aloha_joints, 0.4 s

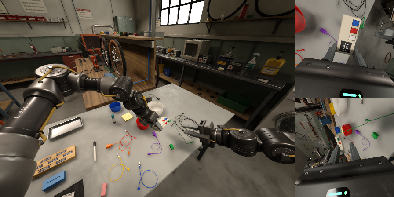R joints 97 54 -118 131 -3 -17 -5, 501 -115 185, 46 78 -42, -21 -37 -91, 30. L joints 104 28 -102 115 -49 2 -27, 499 39 169, 12 -51 -85, -47 -78 40, 49. Torso joints 737. Base. Camera 138 17 601, 81 16 -56, 19 -98 0
[1.812, 0.485, -1.784, 2.004, -0.849, 0.042, -0.472, 0.45, 1.698, 0.951, -2.068, 2.280, -0.049, -0.291, -0.083, 0.27, 0.737, 0.000, 0.000, 0.000]

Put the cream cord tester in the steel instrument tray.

[2.010, 0.579, -1.712, 2.051, -0.919, 0.196, -0.472, 0.36, 1.724, 1.002, -2.074, 2.311, -0.070, -0.269, -0.083, 0.27, 0.738, 0.000, 0.000, 0.000]
